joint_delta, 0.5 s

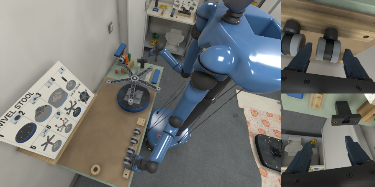R joints 23 -13 130 -23 -91 37, 366 -430 263, 23 -52 -82, 91 41 0, 72. L joints 71 5 76 43 -74 -85, 352 555 81, 67 -6 -74, 8 100 -1, 68. Torso joints 750. Base. Camera 310 678 1129, 7 -57 -82, -97 -22 7

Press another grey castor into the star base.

L492510454507532481500 B500500500
